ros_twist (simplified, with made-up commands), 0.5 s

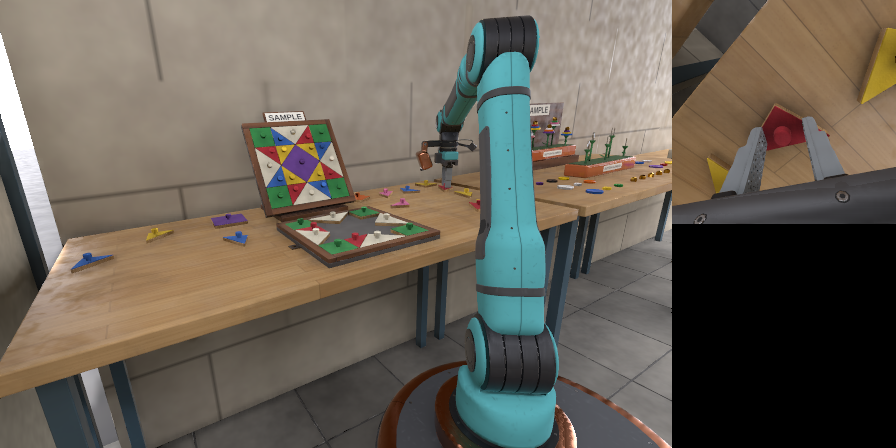R 572 -538 25, 0 0 -100, -74 67 0, 36. Camera -183 603 286, 75 -60 -29, -63 -77 -4

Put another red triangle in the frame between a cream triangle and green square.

twist: {linear: {x: 0.000, y: 0.000, z: 0.002}, angular: {x: 0.00, y: 0.00, z: -0.01}}
gripper: {position: 0.012}
